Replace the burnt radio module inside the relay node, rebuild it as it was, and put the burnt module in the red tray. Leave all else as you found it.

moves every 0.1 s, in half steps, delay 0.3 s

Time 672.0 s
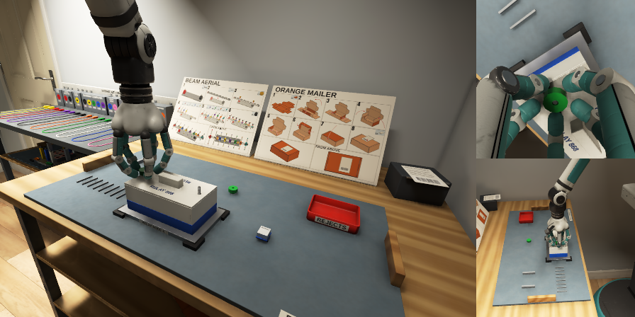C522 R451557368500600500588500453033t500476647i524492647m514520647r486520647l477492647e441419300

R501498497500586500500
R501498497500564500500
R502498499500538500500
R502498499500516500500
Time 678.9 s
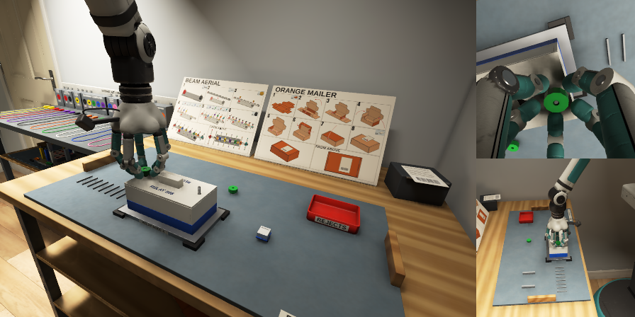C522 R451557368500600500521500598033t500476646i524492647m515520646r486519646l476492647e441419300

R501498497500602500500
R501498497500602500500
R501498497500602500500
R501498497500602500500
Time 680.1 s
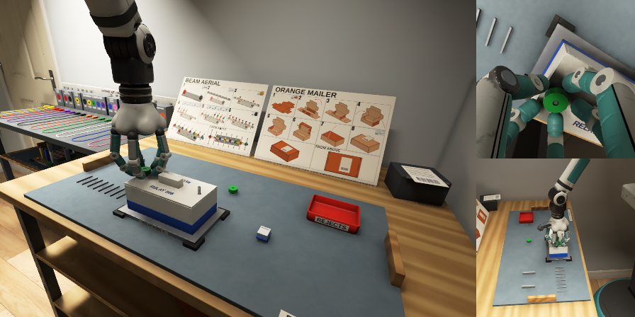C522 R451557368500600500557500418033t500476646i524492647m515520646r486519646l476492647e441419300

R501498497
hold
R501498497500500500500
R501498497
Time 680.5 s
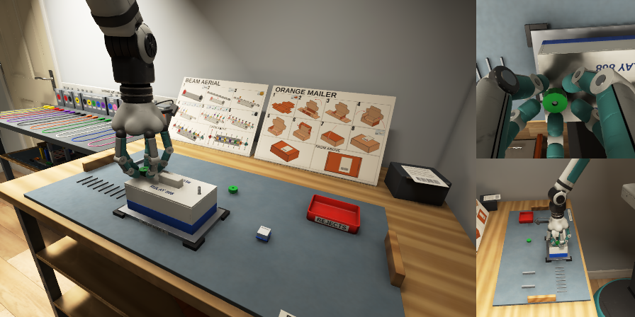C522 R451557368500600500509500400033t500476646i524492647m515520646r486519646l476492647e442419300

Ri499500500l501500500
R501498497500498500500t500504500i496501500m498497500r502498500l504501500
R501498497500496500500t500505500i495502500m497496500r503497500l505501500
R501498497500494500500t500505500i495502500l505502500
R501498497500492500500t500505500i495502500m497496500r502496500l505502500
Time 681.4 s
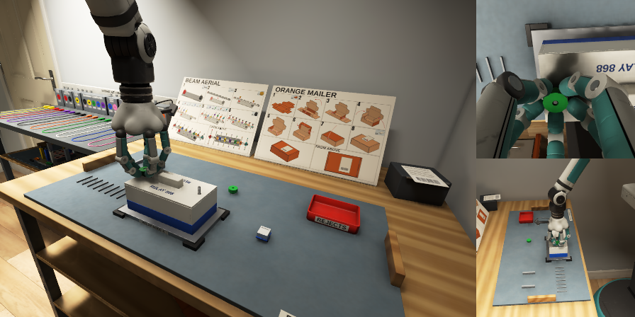C522 R451557368500600500514500401023t500481647i519495647m511516647r488516647l481494647e441419300

R501500497501402502500t500513493i482505490m492488491r510489491l517506490
R501498497502398499500t500514492i479505488m490485489r511486489l519507489
R501498497502398499500m490486490r511487490l519506489
R501498497500398500500t500513493l519505490
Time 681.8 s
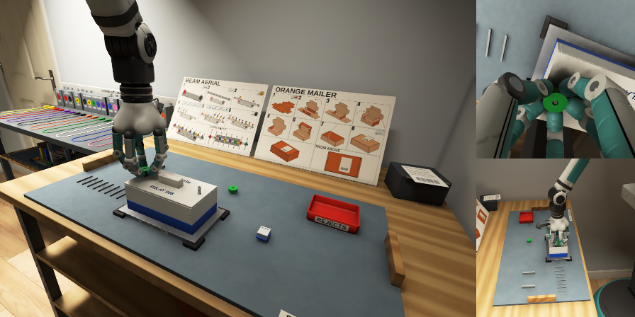C522 R451557368500600500559500419020t500482647i518495647m510515646r489514646l482494647e441419300

R503498497500396500500
R503498497500396500500
R501498497500398500500
R501498497500398500500
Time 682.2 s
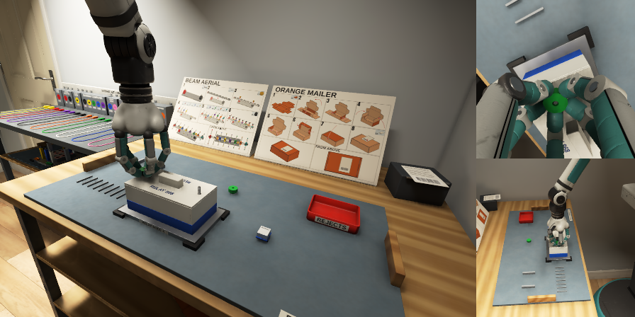C522 R451557368500600500599500484019t500483646i517496647m510514646r489514646l483495647e441419300

R503498497500398500500
R503498497500398500500
R501498497500398500500
R501498497500398500500
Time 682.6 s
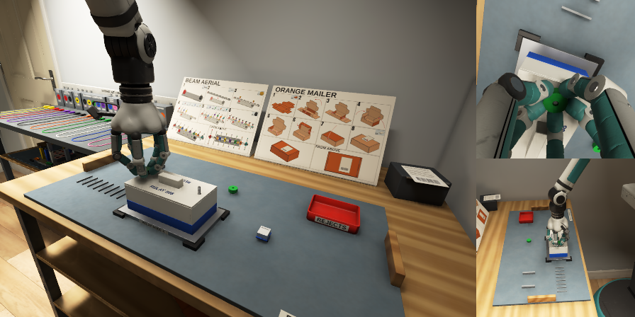C522 R451557368500600500581500558019t500483646i517496647m510514646r489514646l483495647e441419300

R501498497502396499500i480503489r511488491l519504489
R503498497502396499500
R503498497500398500500
R501498497500398500500
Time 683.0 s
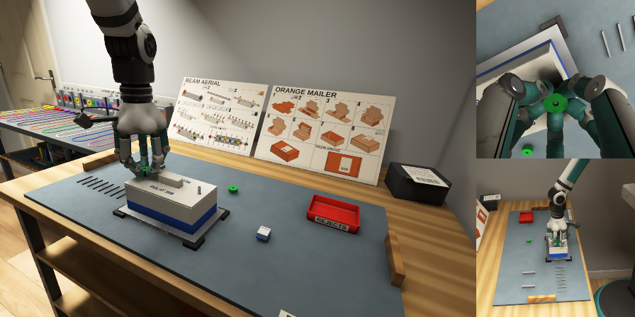C522 R451557368500600500518500598019t500483646i517496647m510514646r489514646l483495647e442419300

R501498497500398500500
R501498497500398500500
R501498497500398500500
R501498497502398499500r511488491l519503490
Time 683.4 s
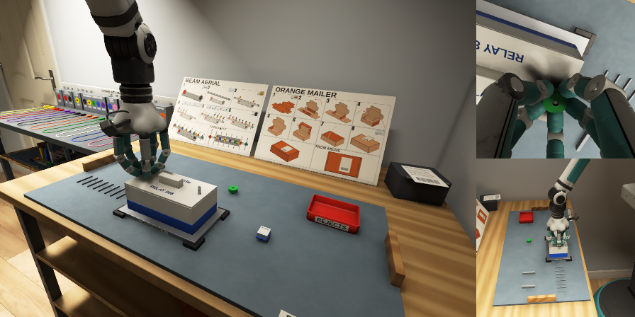C522 R451557368500600500443500582019t500483646i517495647m510514646r489514646l483495647e442419300

R501498497502396499500
R501498497500396500500
R502498499500398500500
R502500499500398500500
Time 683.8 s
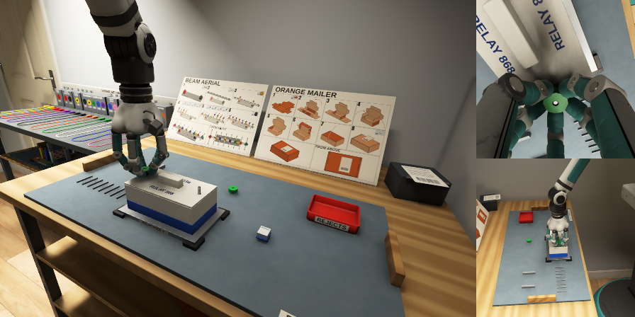C522 R451557368500600500402500519019t500483646i517495647m510514646r489514646l483495647e441419300

R501500497500398500500
R501498497500398500500
R501498497500414500500l519502489
R501498497500436500500
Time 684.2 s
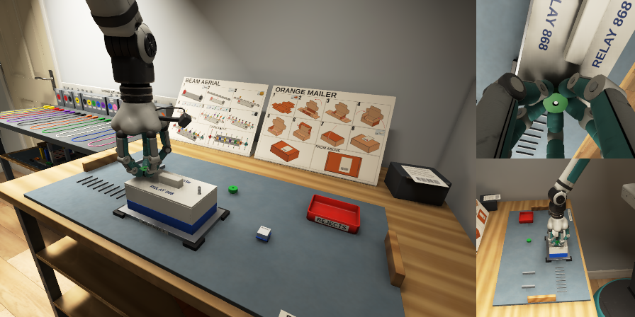C522 R451557368500600500417500444019t500483646i517495647m510514646r489514646l483495647e441419300

R501496497502462499500
R501492497503484501500
hold
R503496497
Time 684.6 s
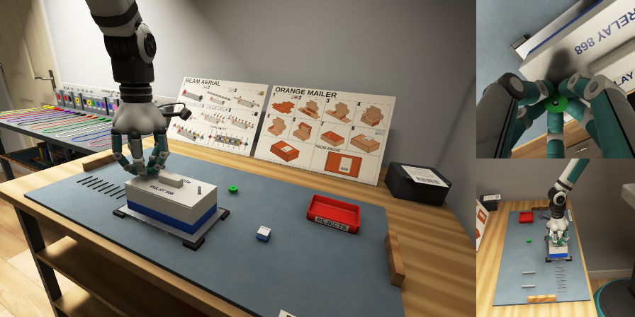C522 R451557368500600500461500408019t500483646i517495647m510514646r489514646l483495647e441419300

hold
hold
R501492497
R501484497
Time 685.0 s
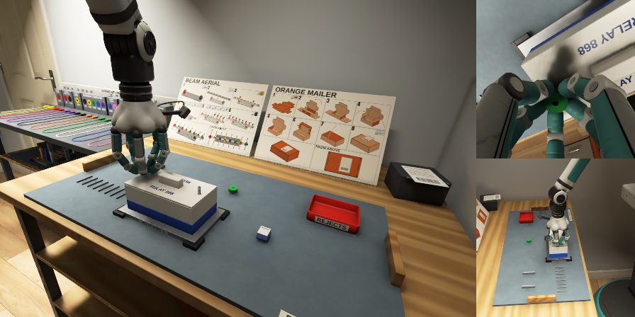C522 R451556368500600501465500407019t500483646i517495647m510514646r489514646l483495647e441418300

R501472497
R502466499500502500500
R503468503498508501500
R508476510500516500500i479502488m489487491l519501489
R516486524500534500500
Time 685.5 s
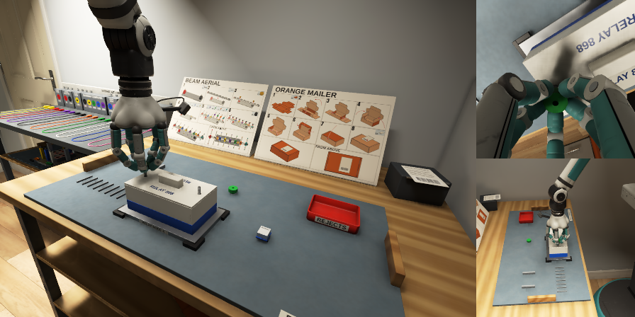C522 R451553368500600501464501407019t500483646i517495647m510514646r489514646l483495647e441417298

R522496541500554500500
R529510555500574500500
R533524564500586500500
R534542568500592500500
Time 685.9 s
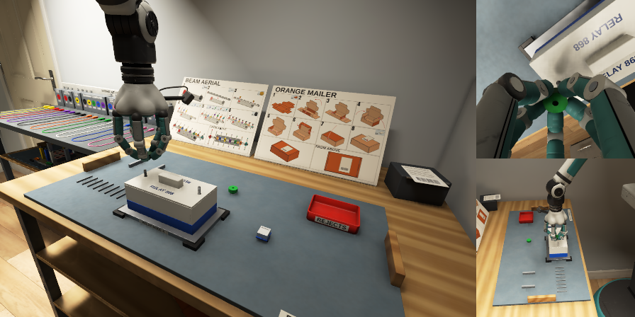C522 R452548371500600501451500413019t500483646i517494647m510514646r489514646l483494647e442416297

R537556569500596500500
R536564568502594499500
R533566564502588499500
R529560553502574499500
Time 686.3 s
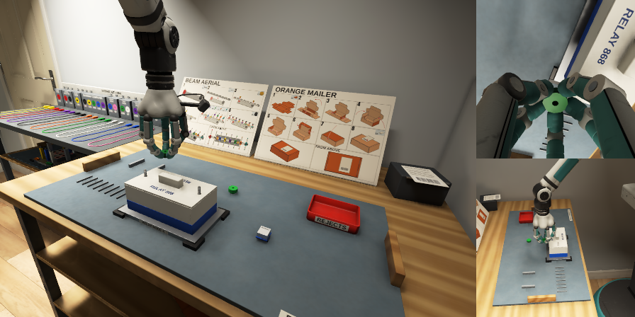C522 R459554385500600500410500457019t500483646i517494647m510514646r489514646l483494647e445427307

R521550539502556499500
R513536523502534499500
R508526510503518501500
R503522501
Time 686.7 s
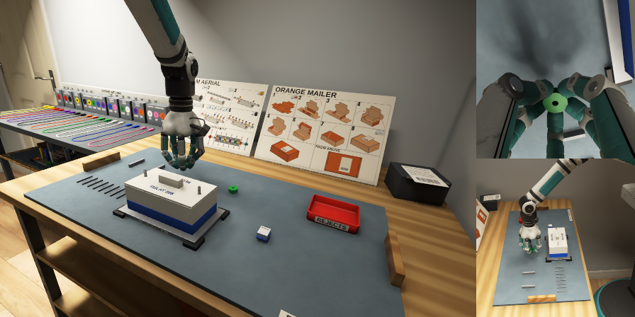C522 R466568400500600499402500521019t500483646i517494647m510514646r489514646l483494647e449446319

R502518499
R499512498
R501506497i480504488m490487491l520501489
R501502497
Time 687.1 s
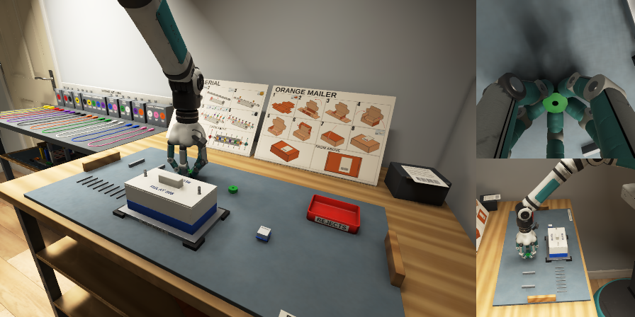C522 R468575403500600500407500538019t500483646i517494647m510514646r489514646l483494647e451453322

hold
hold
Rt500510495i484503492m493490494r508491494l515501493
R501500497t500504498i494501498m497497498r503497498l505500498
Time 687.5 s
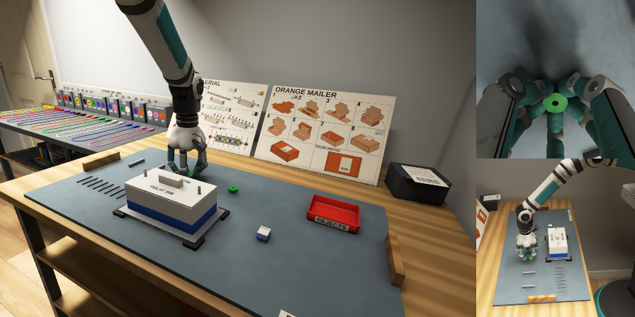C522 R468578403500600500407500538019t500483646i517495647m510514646r489514646l483494647e451455322

Rt500499500i501500500m500501500r500501500l500500499
Rl499500500
Rt500499500m500500499r500501500
R500498496i500499500m500500499l500499500
R500490496t500497500i502499500m502502500r498502500l498498500
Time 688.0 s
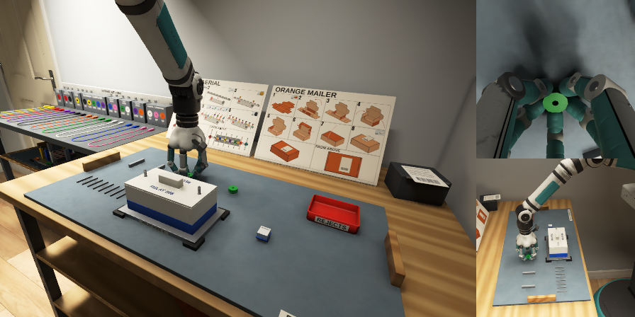C522 R468578403500600500407500538022t500481647i519495647m511515646r488515646l482494647e451455322

R501476497t500493499i507497499m505506500r496506499l493497499
R502456499t500490499i510496499m506509500r494509500l490497499
R501444497t500489500i511496500m507510501r493510501l489497500
R501436497t500490500i511496500m507510501r493510501l489497500
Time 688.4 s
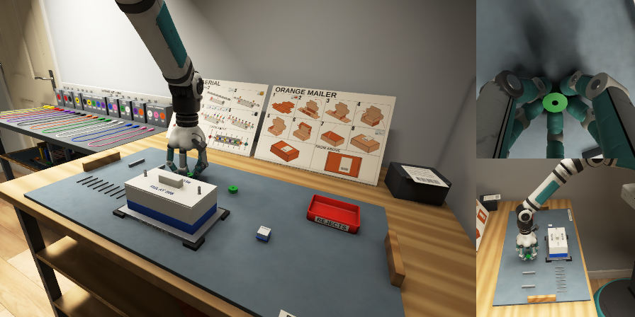C522 R468576403500600500407500538026t500479647i520494647m512516646r487516646l480493647e451454322

R501436497t500490500i510497500m507509500r493510500l490497500
R501436497t500490500i510497500m506509500r494509500l490497500
R501440497m504506500r496506500
R501454497
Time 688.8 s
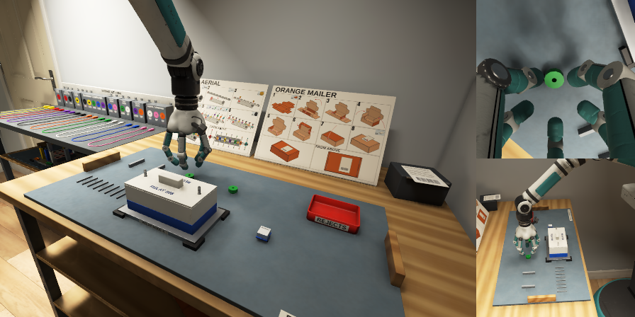C522 R468564403500600501407500538053t500466646i532489647m520528647r479528647l468489646e450447319

R501470497
R501484497
hold
hold
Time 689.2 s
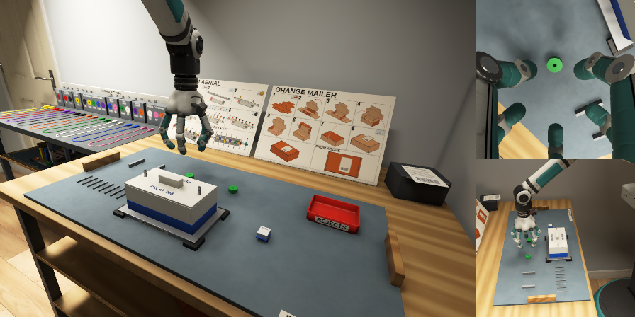C522 R468553403500600501407500538070t500457646i541487647m525534647r475535647l460487646e449440316

hold
Rt500497501i504499501m502502501r499502501l496499501
Rt500486503i516495502m508511503r492511503l483495503
Rt500474504i541487501m518524504r483524504l459487501
Rt500463501i562480485m523532500r477532500l438480485
Rt500468497i552483481m520527497r481527497l448483481
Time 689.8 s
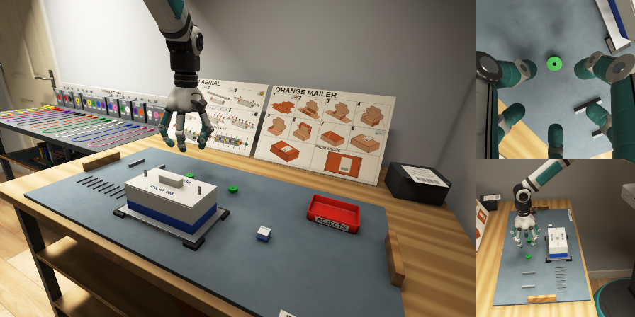C522 R468552403500600500407500538071t500456647i542487647m525535647r474535647l459486647e449440316

Rt500480496m511516496
Ri513496490r495506497l487496490
Ri506498495
hold
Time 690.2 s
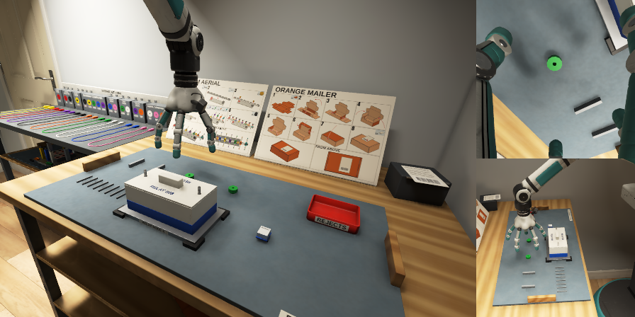C522 R468552403500600500407500538148t500418649i599468639m548566649r452567649l400468639e449440316

R500498496500502500500t500508500m498497500r502498500
R502496493500504500500t500512500m496494500r504495500
R501494487500512500500t500511499m495492499r506493500
R502492478500524500500t500508499m495492499r506492499
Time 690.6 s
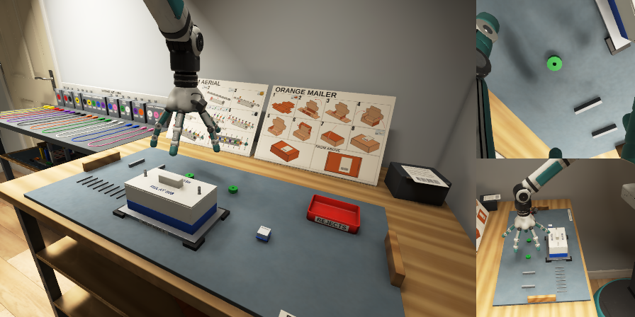C522 R468552403500600500407500538158t500410647i613463629m552573647r447572647l388464630e449440316

R502490465500534500500t500506500m494492500r506492500
R500488455500546500500t500505500m494492500r506491500
R500488449500554500500t500504500m494492500r506491500
R501490446500556500500t500505500m494491500r506491500
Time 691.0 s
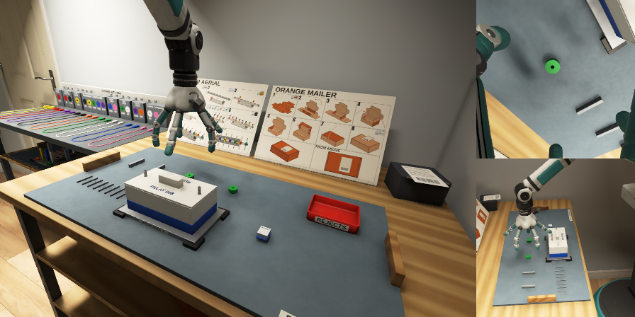C522 R468552401500600500412500547140t500424646i613463629m546564647r454564647l388464630e449437314

R501490446500556500500t500506500m493491500r507491500
R501490446500556500500t500507500m493491500r507491500
R501490446498556501500t500508500m493491500r507491500
R504490447498556501500t500508500m493491500r507491500
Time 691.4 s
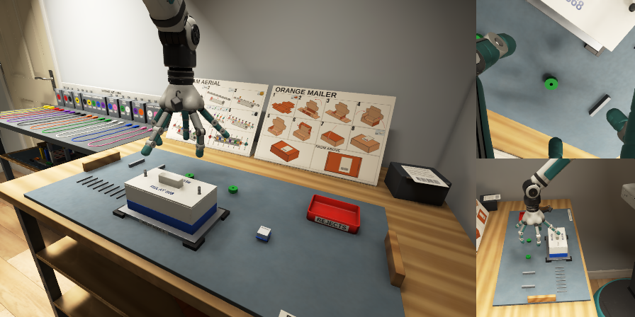C522 R468550391500600501436500577119t500430647i613463629m539554647r461554647l388464630e449429308

R503490445500558500500t500508500m493491500r507490500
R501494446500558500500t500508500m493491500r507490500
R499496447501556502500t500509500m493490500r507490500
R499500447501556502500t500510500m493490500r507490500
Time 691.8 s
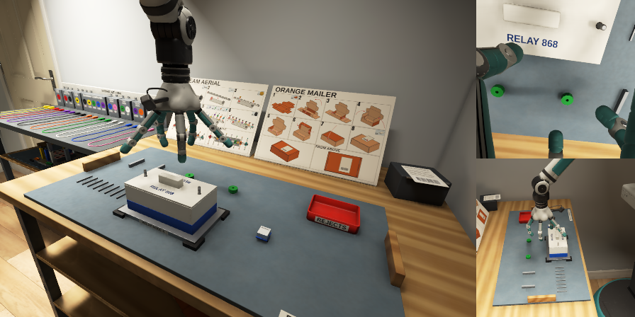C522 R468548379500600500474500597095t500440647i613463629m531543647r469543647l388464630e448421302

R502504450498552501500t500510500m493490500r507491500
R503510456498544501500t500510500m493491500r507491500
R501514468500534500500t500511500m493491500r507491500
R500514478500522500500t500511500m496495500r503495500
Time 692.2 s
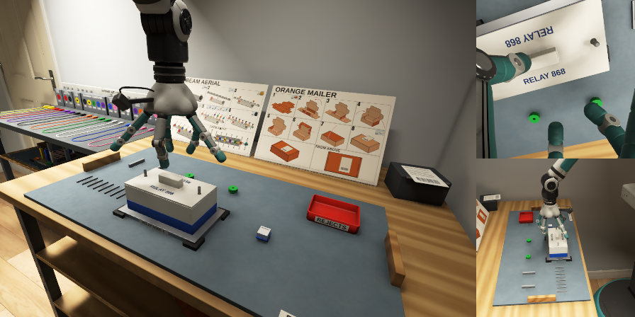C522 R468547368500600501518499598068t500451647i613463629m523532647r477531647l388464630e448415295

R500518489500510500500t500511500m497495500r503495500
R500526496t500511500
R501530497t500504498m497495498r503496498
R501526497t500516492i497501502m491487492r510487492l502500502
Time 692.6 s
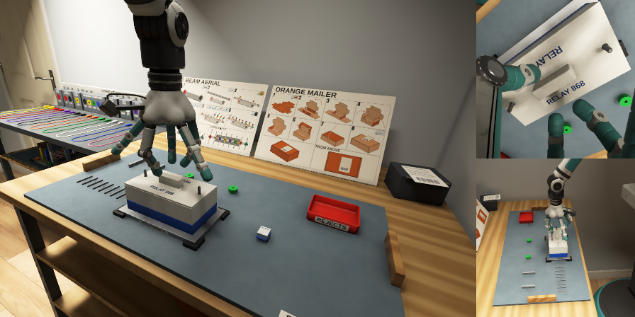C522 R468550361500600500543500590043t500464647i613463629m515522647r485521647l388464630e448414293

R501518497t500502500i499500500m500500499r500501500l500500499
R501510497m503504502r497504502
R500506496t500495503m502503502r497503502l499500499
Rt500510495i499500501m494492496r506492496l502501502
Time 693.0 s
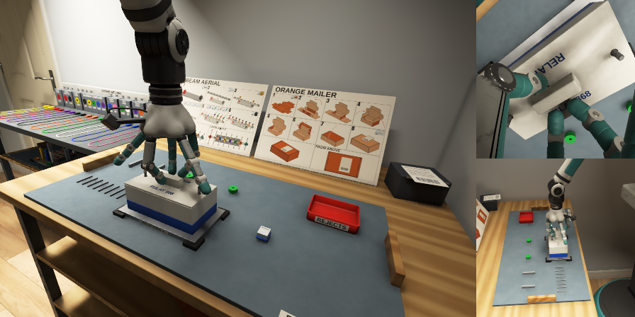C522 R468556360500600500544500590024t500476644i612464630m511515645r489515645l388464630e449417296

Rt500500501i501500500m501502501r499501501l499500500
Rt500501500m501500500r500499500l500499500
Rt500495504m505506503r496506503l499499499
Rt500500501m500499501r500499501
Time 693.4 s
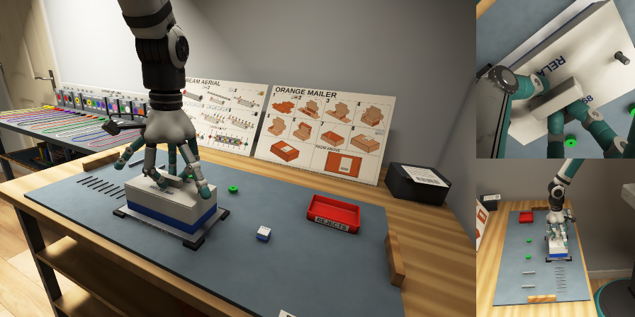C522 R468558360500600500544500590023t500479644i612464629m511515645r489515645l388464630e450417297

R499498498t500503501m498498501r502498501l499500499
Rt500505500r503496500
Rt500505500m497496500r503496500
Rt500505500m497496500r503496500
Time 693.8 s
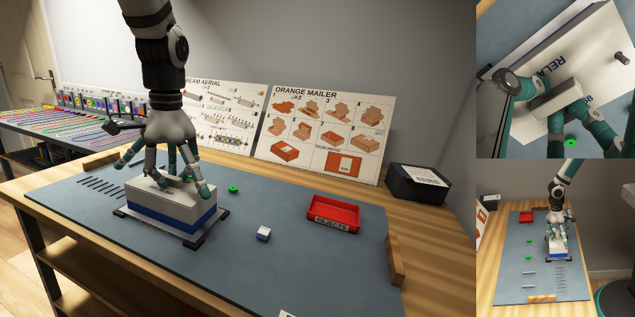C522 R468558360500600500544500590026t500478646i613464629m512517647r488516647l388463630e450417297

Rt500505500m497496500r500499500
Rt500503498m498497498r502497498
R501498497t500511493i498501502m494491494r507491494l504501504
Rt500518488i495502505m490486489r511485489l506502505
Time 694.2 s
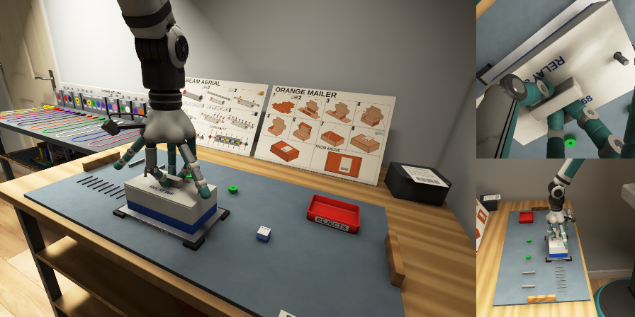C522 R468558360500600500544500590016t500484647i613464629m509513647r491513647l387463629e449417297

Rt500520487i493502506m489484488r511484488l506502505
R501494497i493502506r509484489l506502505
R501488497i494502505m491485489l506502505
R501476497i494502505m491485490l506502505
R500464500l506502504
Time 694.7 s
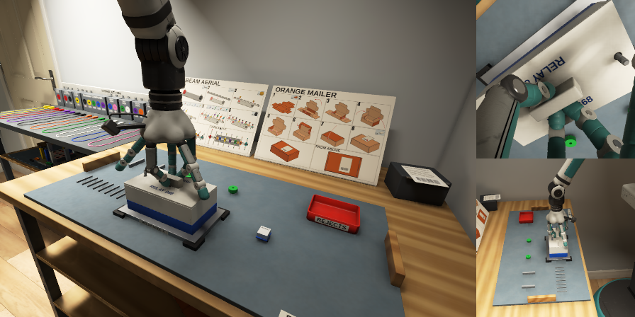C522 R468558360500600500544500590012t500485646i609465633m507512646r493512646l393465634e449417297

R500448500i497501502m492485490l506502504
R501434497
R503430497i499500501r508484490l505502503
R504438499i497501502
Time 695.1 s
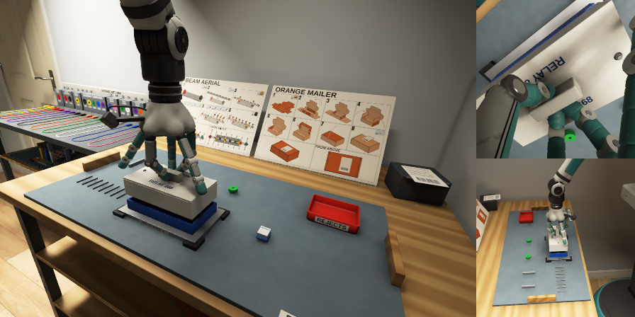C522 R468554360500600500544500590012t500485646i602467639m507511646r493511646l399467639e449415294

R514454508
R529476519t500520487i499500501l503501501
R549492533i499500500r507484489l503501501
R572502548
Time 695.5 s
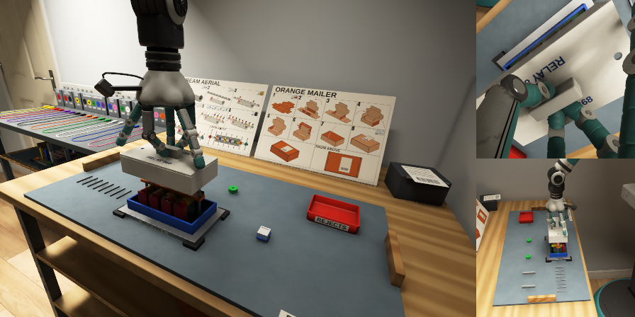C522 R468540360500600501544500590012t500485646i599468640m507511646r493511646l405469643e447409287

R587516559l503501501
R595534564i497501502m493484490r507484490
R596548566i495501502
R596552568
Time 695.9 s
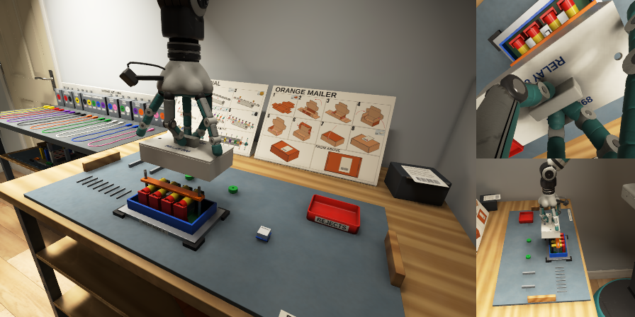C522 R478537368500600500544500590012t500485646i597469642m507511646r493511646l408470644e451413291

R596550566
R592550563i497501502r506483490
R581548555
R564544544
